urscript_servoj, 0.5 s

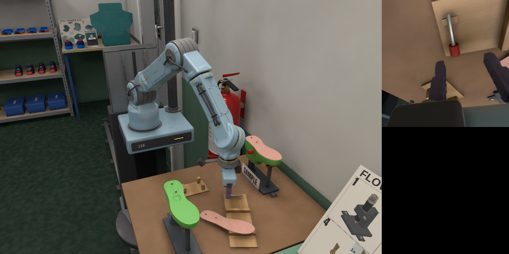R joints -15 50 3 91 -15 46 -61, 606 168 49, 0 0 -100, 93 -37 0, 51. Torso joints 583. Camera 1311 -233 698, -83 31 -46, 36 93 -1
servoj([-0.2665, 0.8692, 0.0492, 1.5849, -0.2626, 0.7963, -1.0561])
rq_move(76)
set_torso([0.583])

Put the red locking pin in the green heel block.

servoj([-0.2658, 0.9396, 0.0495, 1.5410, -0.2601, 0.7659, -1.0452])
rq_move(155)
